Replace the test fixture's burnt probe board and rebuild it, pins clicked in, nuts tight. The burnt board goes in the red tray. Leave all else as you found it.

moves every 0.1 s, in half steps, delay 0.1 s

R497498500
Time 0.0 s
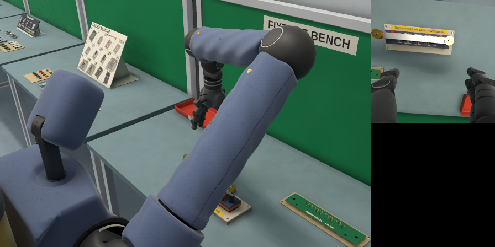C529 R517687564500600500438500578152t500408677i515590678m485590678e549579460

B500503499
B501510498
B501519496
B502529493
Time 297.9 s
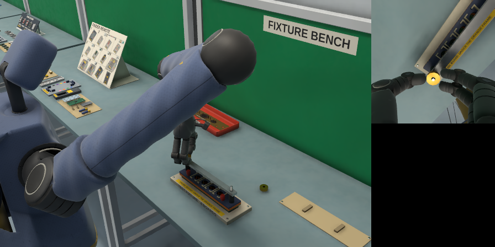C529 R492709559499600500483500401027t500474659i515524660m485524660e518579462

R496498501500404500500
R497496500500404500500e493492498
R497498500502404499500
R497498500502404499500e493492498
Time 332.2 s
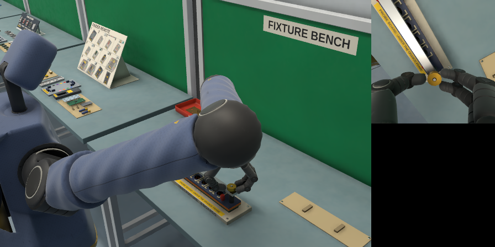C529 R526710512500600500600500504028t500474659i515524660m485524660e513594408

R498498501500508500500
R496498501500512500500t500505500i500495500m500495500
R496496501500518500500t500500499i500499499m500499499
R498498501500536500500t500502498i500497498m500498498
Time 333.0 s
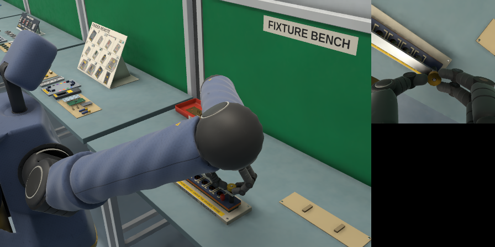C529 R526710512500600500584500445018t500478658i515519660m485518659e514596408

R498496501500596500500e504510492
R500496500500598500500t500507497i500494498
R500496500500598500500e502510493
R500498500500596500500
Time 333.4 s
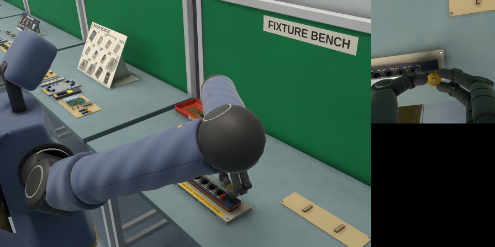C529 R526710513500600500526500403017t500478658i515519660m485518659e515597408

R500496500500596500500e503510490
R499496498501598502500
R499496498500596500500e503510490
R499498498500596500500
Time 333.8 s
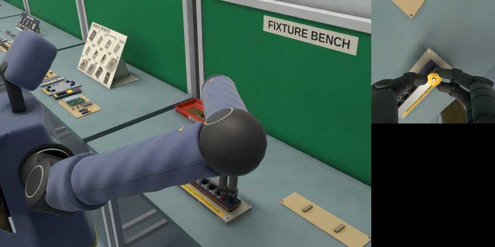C529 R526710513500600501464501407017t500478658i515518660m485518659e515598407

R499496498500598500500e502510493
R498496497501598502500
R498496497500596500500e503510490
R498498497500596500500
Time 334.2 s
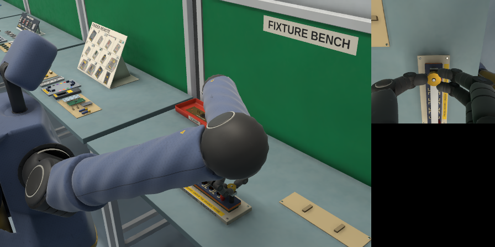C529 R527710512500600501408500462017t500478658i515518660m485518659e516600407

R498496497500598500500e502508493
R498496497501596502500
R495498496501596502500e500510493
R495498496500598500500
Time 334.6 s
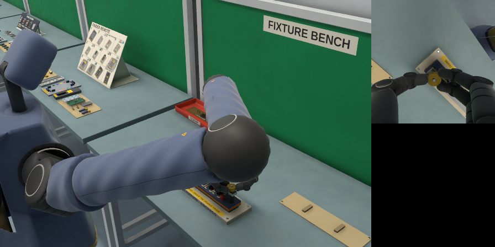C529 R527710512500600501405500533017t500479658i515518660m485519660e516601406

R496496498500598500500
R494496499501596502500e501510492
R493496498501596502500
R494496499500596500500e502508496
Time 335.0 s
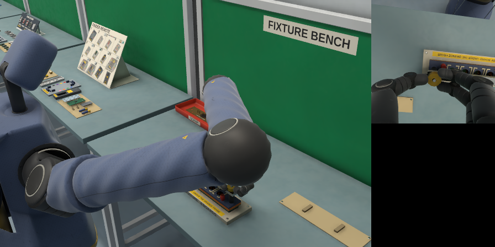C529 R527710512500600501451499587017t500479658i515518660m485519660e517603405

R494496499498596501500
R494496499500598500500e502508496
R494498499500598500500
R494496499501596502500e501510494
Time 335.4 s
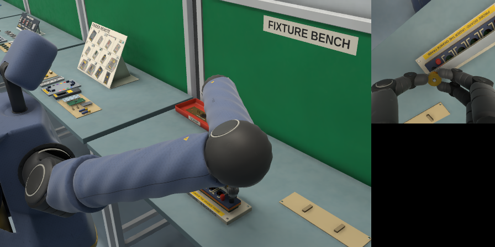C529 R526710511500600501512499599017t500479658i515519660m485519660e517603405

R496496501501596502500
R496496501500596500500e502508496
R497496502500594500500
R497496502500580500500i500493496e502508496
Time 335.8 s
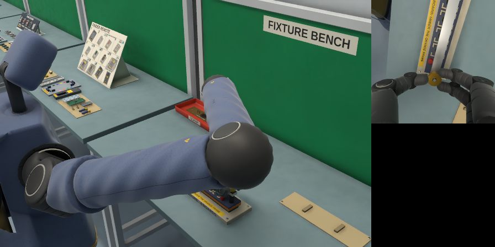C529 R526710512500600500574500567017t500480658i515519661m485519660e518604405

R496496501500562500500
R497496500500534500500
hold
R497496500
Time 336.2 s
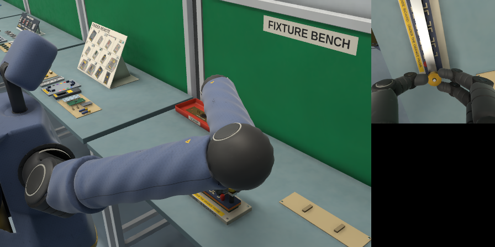C529 R526710512500600500594500535017t500479658i515519660m485519660e518605406

R497496500500500500500
hold
hold
R497496500500496500500t500504498i500496498m500497499
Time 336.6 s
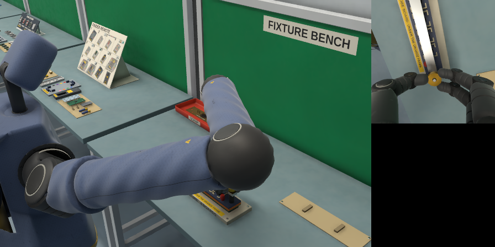C529 R526710512500600500594500534017t500480658i515519660m485519660e518605406

R497496500500492500500t500501500i500499500m500499500
R497496500500488500500t500499500i500501500m500501500
R497496500500480500500t500498500i500502500m500502500
R497496500500464500500t500497499i500503499m500504499e498498494
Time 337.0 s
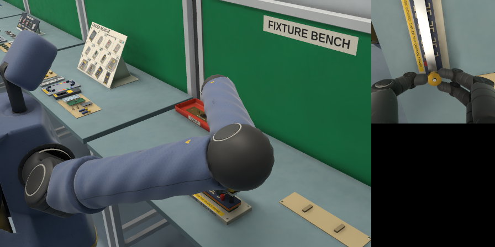C529 R526710512500600500590500543020t500478659i515521661m485520660e518605405

R498494501500446500500t500497499i500503499
R498494501502426499500m500503500e495498496
R498496501500410497500t500499500
R499496498499404498500
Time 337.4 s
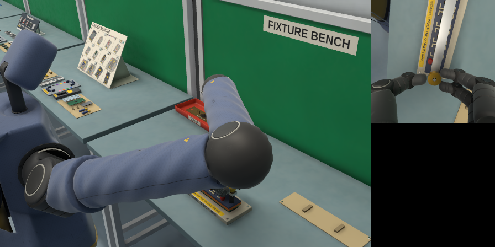C529 R526709512500600501557499582026t500475658i515524660m485524660e517604405

R500498500500404500500e498500497
R498498501500404500500t500500501
R498496501499402498500
R498498501499402498500e499500498
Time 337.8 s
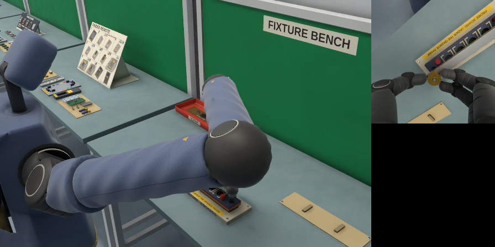C529 R526709511500600501488499599027t500475659i515524660m485524660e517603405

R498498501500404500500
R498498501500404500500e498498497
R498496501500404497500
R498496501500402497500e497496500
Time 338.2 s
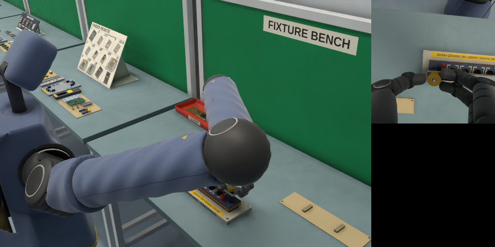C529 R527710512499600501431499573027t500475659i515524660m485524660e517602406

R498498501499404498500
R497496502499404498500e497498500
R497498502500404500500
R497496502500404500500e498498497
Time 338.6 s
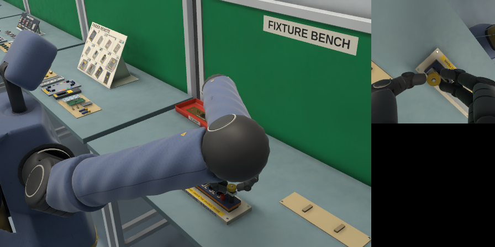C529 R527710512500600501400500500027t500475659i515524660m485524660e516601406

R497498502499402498500
R497498502499402498500e498494501
R497498502500404500500
R497496502502404499500e496500495
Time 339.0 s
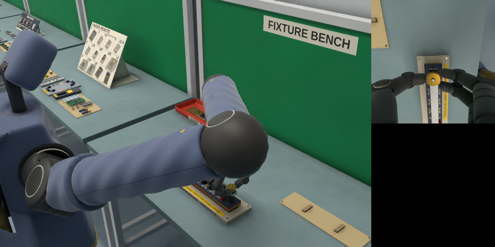C529 R527710512499600500425500434027t500475659i515524660m485524660e516599407

R496496501500404497500
R496496501499404498500e498496497
R496498501500404500500
R496498501500402500500e496498495
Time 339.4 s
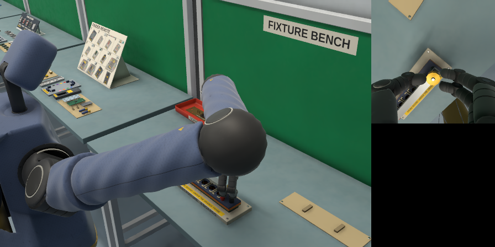C529 R526710512500600501488501401027t500475659i515524660m485524660e515598407

R497498500499402498500
R497496500500404497500e496496498
R496496501500404500500
R497496500500404500500e496498495
